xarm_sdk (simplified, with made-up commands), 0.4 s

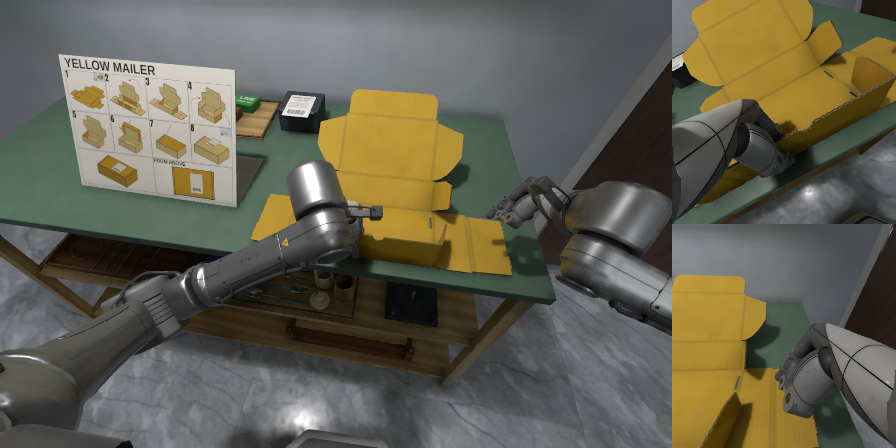R 583 -247 97, 20 47 -86, 92 -39 1, 0, tips 22 47 87, 19 51 134, 6 47 80, -11 43 71. L 523 15 21, -22 -19 -96, -97 9 21, 0, tips 17 -40 134, 24 -53 135, 6 -54 133, -11 -53 129. Base. Camera 130 7 562, 64 8 -76, 12 -99 0
right.set_servo_cartesian([583.2, -246.5, 96.9, 179.6, -30.8, 67.4])
right.set_gripper_position(0)
right.move_thumb(22.4, 47.3, 86.7)
right.move_index(19.0, 51.3, 134.4)
right.move_middle(6.3, 47.5, 80.1)
right.move_ring(-11.2, 43.1, 71.3)
left.set_servo_cartesian([522.7, 15.2, 21.3, 167.6, -11.8, -92.5])
left.set_gripper_position(0)
left.move_thumb(16.8, -39.9, 134.1)
left.move_index(24.3, -53.1, 135.2)
left.move_middle(5.7, -53.6, 132.6)
left.move_ring(-11.1, -52.8, 129.5)
base.move(0.0, 0.0, 0.0)

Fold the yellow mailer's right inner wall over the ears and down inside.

right.set_servo_cartesian([655.6, -321.6, 80.3, 185.9, -43.5, 77.1])
right.move_thumb(22.6, 47.4, 86.6)
right.move_index(18.9, 51.8, 134.8)
right.move_middle(6.3, 47.5, 80.0)
right.move_ring(-11.2, 43.0, 71.2)
left.set_servo_cartesian([524.3, 17.5, 41.7, 164.9, -21.9, -91.8])
left.move_thumb(21.8, -77.8, 114.1)
left.move_index(19.0, -31.3, 123.4)
left.move_middle(5.7, -47.5, 129.6)
left.move_ring(-11.2, -52.3, 129.8)
